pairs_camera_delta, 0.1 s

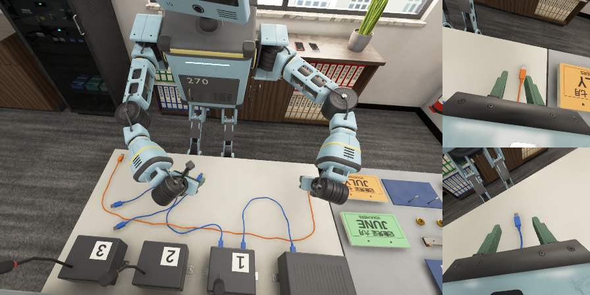R -108 120 835, 29 -7 96, 90 35 -25, 66. L 355 134 847, 5 -1 100, 99 11 -5, 36. Base. Camera 789, 3 -64 -77

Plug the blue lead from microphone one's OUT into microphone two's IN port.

R: position x=+0 y=+0 z=+0 grip=-30 | base forward=+0 left=+0 turn_left=+0.0
